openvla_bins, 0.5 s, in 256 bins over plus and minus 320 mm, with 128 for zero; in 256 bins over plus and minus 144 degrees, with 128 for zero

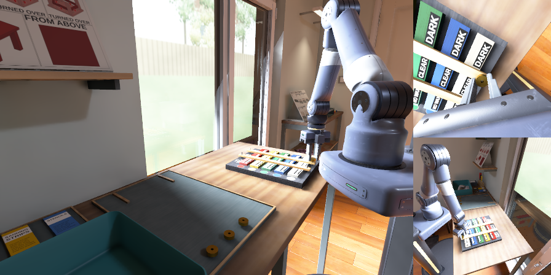R 468 89 982, 1 97 24, 99 -4 10, 25. Base. Camera 395, -1 -97 -24

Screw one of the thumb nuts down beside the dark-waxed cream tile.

128 128 128 129 182 142 35 128 128 128
